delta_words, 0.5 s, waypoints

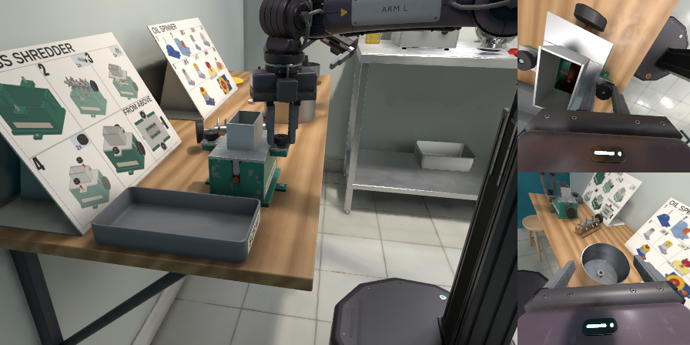R 180 168 1175, -72 41 -56, -69 -35 63, 110. L 43 242 660, 0 100 0, 99 0 14, 28. Base. Camera 351, 0 43 90, 100 -1 0

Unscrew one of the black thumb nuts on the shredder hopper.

R right 0 L up 1 ccw 60 close 12 B500500500
